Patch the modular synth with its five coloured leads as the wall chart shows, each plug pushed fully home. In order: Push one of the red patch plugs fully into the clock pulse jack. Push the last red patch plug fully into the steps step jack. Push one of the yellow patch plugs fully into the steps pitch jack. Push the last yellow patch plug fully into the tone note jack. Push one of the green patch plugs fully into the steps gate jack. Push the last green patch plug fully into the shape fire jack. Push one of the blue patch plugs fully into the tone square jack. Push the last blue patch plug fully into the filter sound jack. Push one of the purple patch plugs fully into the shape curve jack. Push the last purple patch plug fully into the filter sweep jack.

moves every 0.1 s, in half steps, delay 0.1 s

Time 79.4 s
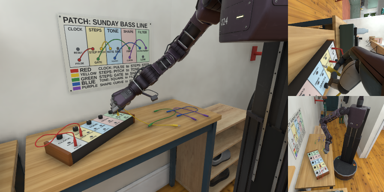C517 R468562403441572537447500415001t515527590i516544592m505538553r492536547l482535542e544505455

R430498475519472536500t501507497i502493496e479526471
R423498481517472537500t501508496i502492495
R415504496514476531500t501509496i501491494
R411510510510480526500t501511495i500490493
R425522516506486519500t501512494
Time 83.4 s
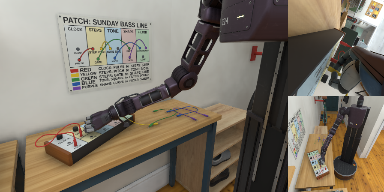C517 R440579402411536527471500404000t514528590i516544592m505538553r492536547l482535542e543531419

R500520500t505525483i506477479
R501518502
hold
R500510500
R499506498
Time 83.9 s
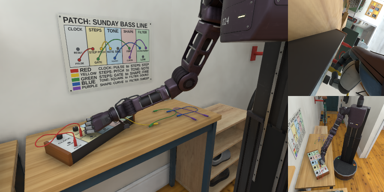C517 R440580402411536527471500404000t514529590i516545592m505538553r492536547l482535542e543531417

R499504498
R499504498499500498500
hold
hold
Rt505519487i505481484
Rt502507497i502492496
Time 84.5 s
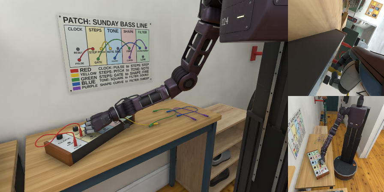C517 R440580402411537527471500404000t514529590i516545592m505538553r492536547l482535542e543531418

Rt500499500i500501500
Rt500497500i499503500
Rt500495500i497505499
Rt500490501i497512499m500499504r500499503l500499503
Rt500493500i498510499m500498506
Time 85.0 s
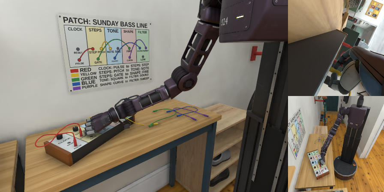C517 R440581402411537527471500404009t514523590i515551592m505537553r492536547l482535543e543531418

Rt501499500i499506499m500499507r500498506l500498505
R504498499t501503500i500501500m500500505r500499503l500499502
R515492495i500499500m500501504l500500501
R535484490r500500502l501500501
R564464483501498496500
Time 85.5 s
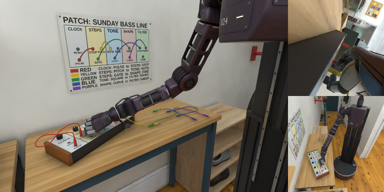C517 R443579401411537527471500404012t515522591i514556592m505536562r492534552l482533547e546531420

R587444478498496492500
R601428481493492483500r500500502l500500501
R603424490492488473500l500500501
R603440509494482466500l500500502
R603458524494478464500
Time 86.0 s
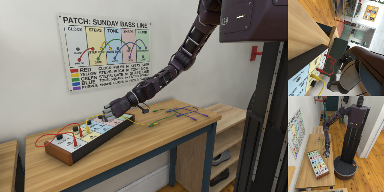C517 R464565398416550520477500403011t515523591i514556592m505537562r492534555l482533549e550515449

R600472533493472462500
R595482540495468462500
R589492547498466465500
R580500551501464468500
R572508560502458472500
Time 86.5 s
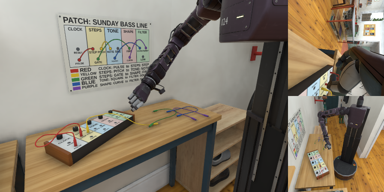C517 R492561408435576497506501400011t515523591i514556592m505537562r492534555l482533550e550482469

R562514569503456476500
R555522573504452480500
R547524574504452484500
R541526575504450486500
R536526573507450488500
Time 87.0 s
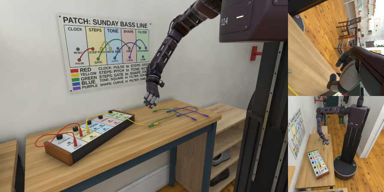C517 R506566426453585477544500410011t515523591i514556592m505537562r492534555l482533550e550474471

R533530568509450489500
R527534557509452489500
R515546535508460491500
R500556513507470494500
R493550496503480497500
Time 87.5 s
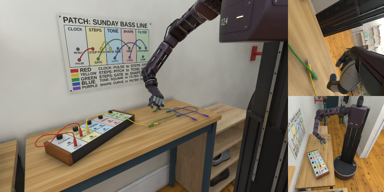C517 R513577437471590468573500432011t515523591i514556592m505537562r492534555l482533550e545483467

R491534492
R494514493502496499500
R499504496
hold
hold
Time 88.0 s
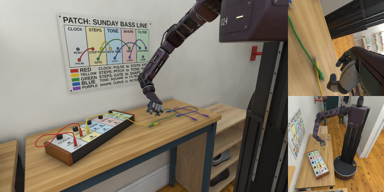C517 R512581437473591467577500436011t515523591i514556592m505537562r492534555l482533550e542487465

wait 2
R494512493
R490526486
R485542477
R482550476
R485550479
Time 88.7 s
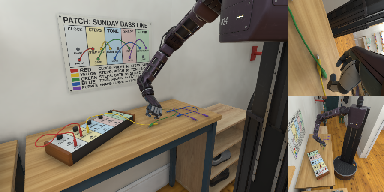C517 R510586434473591467577499436011t515523591i514556592m505537562r492534555l482533550e540492462

R491540484
R495528491
R496518495
hold
hold
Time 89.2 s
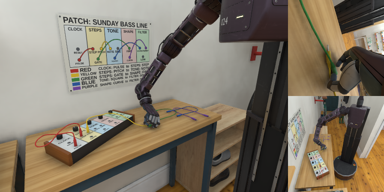C517 R507595431473591467577500436011t514523589i514556592m505537562r492534555l482533550e536500456

hold
R499504496500498500500t501504501i501495500
R499502496
hold
R501502496t500498501i500495500
Ri500495500
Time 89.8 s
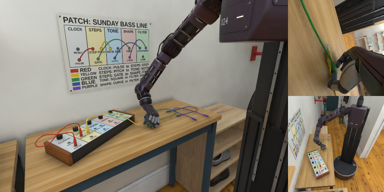C517 R507595432473591467577500436007t514525590i515551591m505537562r492534555l482533550e536500456

Ri500495500
Ri500495500
Ri500495500
Ri501495500
Ri501496499
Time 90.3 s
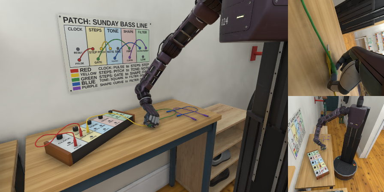C517 R507595431473591467577500436005t514523590i516544592m505537562r492534555l482533550e536500456

Rt500502500i500498499
Rt501507498i501495496m500500498r500500498l500500498
Rt501511497i502491494m500500497
R501496496t501511496i502490493r500500497l501500498
R503488495i502489493m500500497l501500498
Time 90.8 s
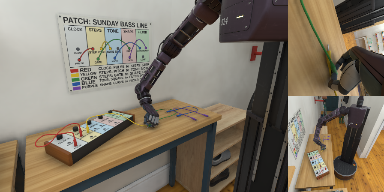C517 R507595432473591467577500436002t514526590i516544592m506537560r492534554l482533548e536499456

R508474491500498500500t502511495i503488492r500500498
R517460489500494500500t501508496i502490494m500500497r500500498l500500498
R535460483500486500500t501505498i501493496r500500498l500500498
R551472474500480500500t501506497i502492495m500500497r500500498
R558492470499478498500t501507497i502491495r500500498l500500498
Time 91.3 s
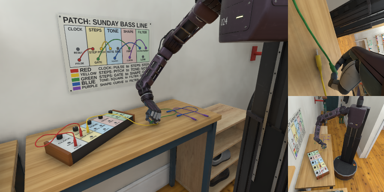C517 R512588429475591466581500442002t514526590i516544592m506537556r492534551l482533545e540492462

R558512470499478498500t501506497i502492495m500500498r500500498
R543528477500484500500i502493496m500501498r500501498l500501499
R526534484500490500500t500505498l500501499
R512530492
R505522496t501505498r499501499l500501499
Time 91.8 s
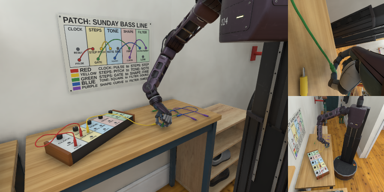C517 R523593423480591463589500454001t514526590i521543592m506538553r492534548l482534543e540496461

R501512498500500500500
hold
Rt503506498i497493496r500501500
Rt503507497i497492495
Rt504509496
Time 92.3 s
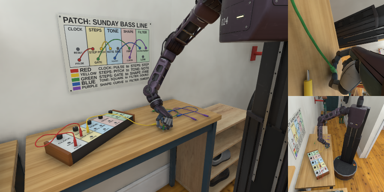C517 R524595423481591463589500454002t514526591i518543592m506538553r491535547l482535543e540497460

Rt503506497i501493496r500501499
Rt501505497i501494496
hold
Ri501494497
hold
